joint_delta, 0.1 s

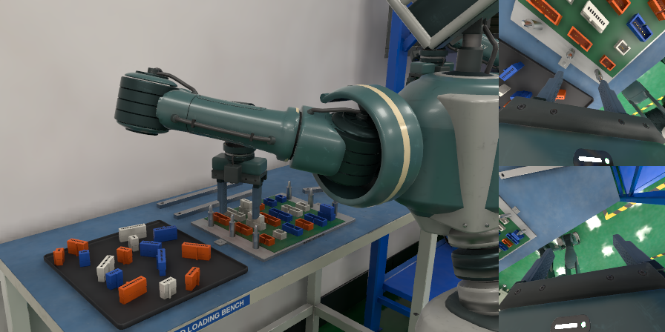R joints 120 74 -92 111 -71 112 -132, 362 -357 272, -1 0 -100, -12 -99 0, 110. L joints 109 53 -115 120 -85 76 9, 390 212 90, 1 0 -100, -82 -57 0, 67. Torso joints 335. Base. Camera -439 720 483, 81 -52 -29, -54 -84 1

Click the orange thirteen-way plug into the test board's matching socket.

R500500500500499500500500 L514603470496480516458500
